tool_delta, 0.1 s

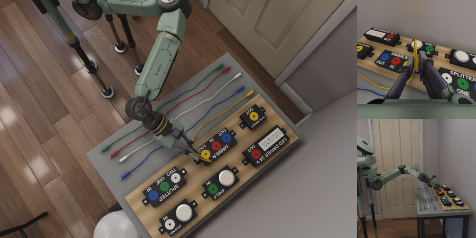R 52 890 126, 71 53 -46, -54 0 -84, 11. Base. Camera 1011, 0 96 26, 100 0 0

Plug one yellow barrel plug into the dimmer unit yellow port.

R500477529487514507489 B500500500
